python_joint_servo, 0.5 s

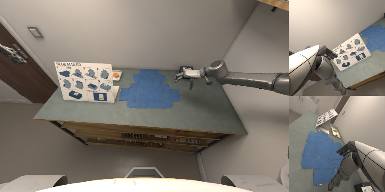R joints 64 67 -92 78 -27 30 98, 679 -276 160, 9 14 -99, 51 85 17, 104, tips 9 -10 133, 25 112 135, 6 113 135, -11 113 131. L joints 0 80 37 130 84 -95 34, 454 500 458, 0 0 -100, -100 0 0, 104, tips 9 10 133, 25 -112 135, 7 -113 135, -11 -113 131. Torso joints 868. Base. Head 0 50. Camera 132 1 701, 63 0 -77, 0 -100 0
right.servo_j([1.118, 1.168, -1.607, 1.366, -0.465, 0.520, 1.718])
right.gripper.move(0.104)
right.move_thumb(0.009, -0.010, 0.133)
right.move_index(0.025, 0.112, 0.135)
right.move_middle(0.006, 0.113, 0.135)
right.move_ring(-0.011, 0.113, 0.131)
left.servo_j([0.001, 1.391, 0.648, 2.276, 1.458, -1.659, 0.593])
left.gripper.move(0.104)
left.move_thumb(0.009, 0.010, 0.133)
left.move_index(0.025, -0.112, 0.135)
left.move_middle(0.007, -0.113, 0.135)
left.move_ring(-0.011, -0.113, 0.131)
torso.move(0.868)
base.move(0.000, 0.000, 0.000)
head.move(0.000, 0.880)

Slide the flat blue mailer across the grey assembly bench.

right.servo_j([1.119, 1.168, -1.608, 1.365, -0.465, 0.521, 1.719])
right.move_middle(0.007, 0.113, 0.135)
left.servo_j([0.037, 1.386, 0.562, 2.266, 1.414, -1.593, 0.639])
